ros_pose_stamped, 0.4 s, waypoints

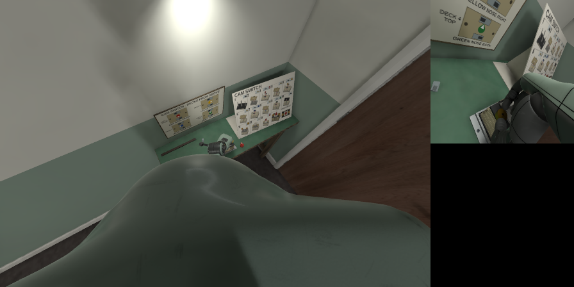R 500 -156 72, 2 -2 -100, 75 -66 3, 10, tips 22 35 129, 24 75 131, 8 52 89, -13 49 80. Camera 91 -14 965, 44 -10 -89, -22 -98 0
pose: {position: {x: 0.4996, y: -0.1559, z: 0.0717}, orientation: {x: 0.910, y: 0.413, z: 0.005, w: 0.014}}
gripper: {position: 0.0097}
thumb: {thumb_x: 0.0224, thumb_y: 0.0352, thumb_z: 0.1288}
index: {index_x: 0.0238, index_y: 0.0755, index_z: 0.1313}
middle: {middle_x: 0.0082, middle_y: 0.0524, middle_z: 0.0890}
ring: {ring_x: -0.0133, ring_y: 0.0486, ring_z: 0.0799}

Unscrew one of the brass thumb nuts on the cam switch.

pose: {position: {x: 0.5002, y: -0.1568, z: 0.0717}, orientation: {x: 0.823, y: 0.568, z: 0.008, w: 0.011}}
gripper: {position: 0.0000}
thumb: {thumb_x: 0.0223, thumb_y: 0.0380, thumb_z: 0.1275}
index: {index_x: 0.0237, index_y: 0.0709, index_z: 0.1292}
middle: {middle_x: 0.0082, middle_y: 0.0525, middle_z: 0.0826}
ring: {ring_x: -0.0132, ring_y: 0.0486, ring_z: 0.0740}
